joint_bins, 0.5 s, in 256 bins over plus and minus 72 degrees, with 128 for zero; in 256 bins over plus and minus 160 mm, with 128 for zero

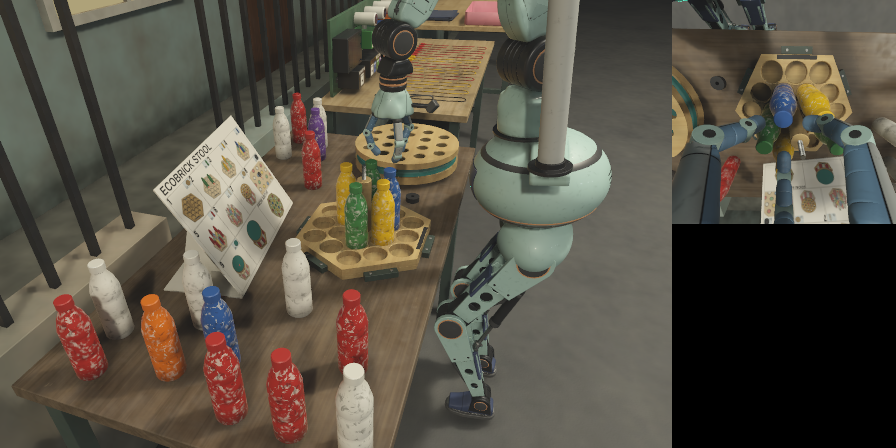R joints -38 9 133 -7 33 -17, 261 209 239, 0 0 -100, 49 87 0, 49, tips 0 -32 146, 28 17 147, -29 17 146. Torso joints 298. Base. Camera 12 1261 724, 30 -79 -54, -94 -33 -4

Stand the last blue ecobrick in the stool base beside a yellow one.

128 128 128 128 128 128 89 128 128 128 128 128 128 128 128 128 128 128 145 128
